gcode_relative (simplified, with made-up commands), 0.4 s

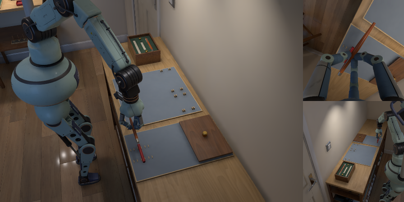R 301 -514 118, 0 0 -100, 100 -1 0, 7, tips 0 -15 146, 7 7 144, -7 7 144. Base. Camera 178 -1275 952, 19 71 -67, 96 -28 -3

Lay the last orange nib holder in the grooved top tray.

G91 G1 X24.4 Y91.7 Z-0.5 A0.0 B0.0 C0.0 S0.0
